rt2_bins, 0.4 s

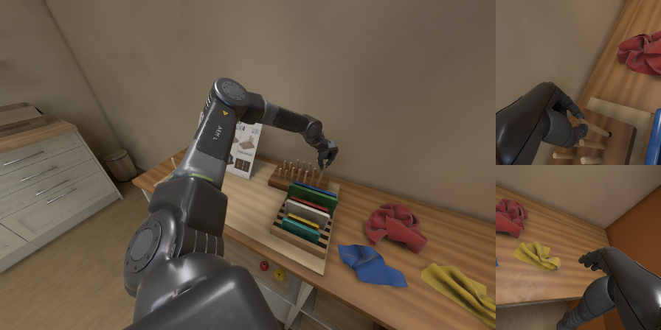R 503 -189 312, 0 0 -100, 100 0 0, 96, tips 15 -12 123, 21 106 124, 4 106 125, -13 107 122, -28 104 102. L 603 401 189, 6 -1 -100, -98 18 -6, 1, tips 15 -35 124, 16 -56 125, 7 -45 63, -10 -43 56, -22 -42 50. Base. Head 60 36. Camera 47 77 612, 40 70 -59, 86 -51 -2

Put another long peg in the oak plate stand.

0 128 128 128 128 128 128 0 128 128 128 128 128 128 128 128 128 128 128 128 128 128 128 128 128 127 128 128 128 254 128 128 128 128 128 128 128 128 128 128 128 128 128 128 128 128 128 128 128 128
